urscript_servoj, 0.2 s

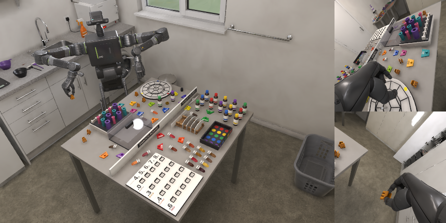R joints 112 56 -111 117 -115 97 -66, 453 -319 169, 0 0 -100, 57 -82 0, 4, tips 15 33 125, 16 61 125, 7 44 65, -10 42 58, -21 41 53. L joints 119 67 -118 136 60 -67 74, 389 228 158, 0 0 -100, -100 4 0, 20, tips 15 -23 124, 15 -71 126, 6 -44 74, -10 -40 66, -22 -39 60. Torso joints 338. Base. Camera 2256 30 1313, -75 17 -63, 26 96 -6
servoj([1.9616, 0.9701, -1.9430, 2.0346, -1.9997, 1.6902, -1.1598]) # right
rq_move(244) # right
set_thumb([0.015, 0.033, 0.125]) # right
set_index([0.016, 0.061, 0.125]) # right
set_middle([0.007, 0.044, 0.065]) # right
set_ring([-0.010, 0.042, 0.058]) # right
set_little([-0.021, 0.041, 0.053]) # right
servoj([2.0779, 1.1661, -2.0651, 2.3805, 1.0507, -1.1695, 1.2962]) # left
rq_move(203) # left
set_thumb([0.015, -0.023, 0.124]) # left
set_index([0.015, -0.071, 0.126]) # left
set_middle([0.006, -0.044, 0.074]) # left
set_ring([-0.010, -0.040, 0.066]) # left
set_little([-0.022, -0.039, 0.060]) # left
set_torso([0.338])
set_base([0.000, 0.000, 0.0000])

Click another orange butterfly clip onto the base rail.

servoj([1.9618, 0.9624, -1.9421, 2.0342, -1.9976, 1.6950, -1.1550]) # right
rq_move(255) # right
set_thumb([0.016, 0.039, 0.123]) # right
set_index([0.017, 0.055, 0.123]) # right
set_ring([-0.010, 0.042, 0.057]) # right
servoj([2.0777, 1.1753, -2.0672, 2.3794, 1.0499, -1.1641, 1.2883]) # left
set_middle([0.006, -0.043, 0.075]) # left
set_little([-0.021, -0.039, 0.060]) # left
set_base([0.005, -0.018, -0.0112])
